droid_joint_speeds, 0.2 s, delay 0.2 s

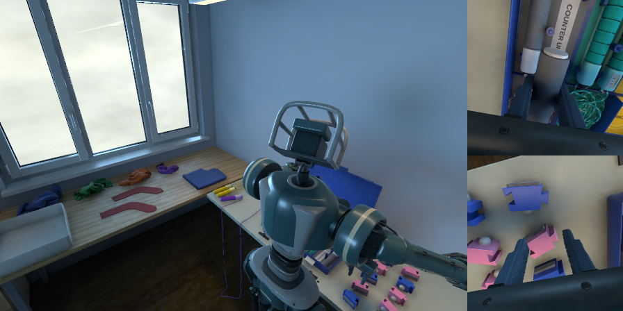R joints 67 48 -112 124 53 -68 86, 285 -173 103, 0 1 -100, 0 100 1, 46. L joints 71 14 -104 88 71 -71 80, 412 14 113, 2 1 -100, 0 100 1, 30. Torso joints 501. Base. Camera -578 -407 1064, 55 71 -44, 79 -61 -1

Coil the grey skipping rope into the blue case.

[0.00, 0.00, 0.00, 0.00, 0.00, 0.00, 0.00, 0.58, -0.12, 0.11, -0.09, 0.28, -0.22, 0.04, 0.26, 1.00, 0.001, 0.000, 0.000, 0.00]
